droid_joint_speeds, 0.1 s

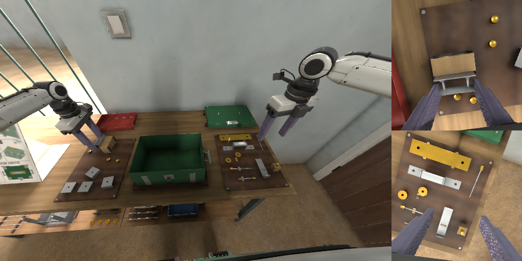R joints 100 63 -97 102 94 -90 32, 458 -333 951, 2 0 -100, 13 -99 0, 84. L joints 81 43 -85 49 89 -85 -86, 582 412 847, -2 -4 -100, -100 4 2, 59. Torso joints 351. Base. Head -6 46. Camera 150 -8 1321, 69 -7 -72, -10 -99 0

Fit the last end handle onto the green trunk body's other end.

[-0.13, -0.51, 0.02, -0.66, -0.15, 0.24, -1.88, 0.35, 0.46, 0.14, -0.49, 0.32, 0.36, -0.07, 0.20, 0.62, -0.002, 0.000, 0.000, 0.00, 0.00, 0.00]
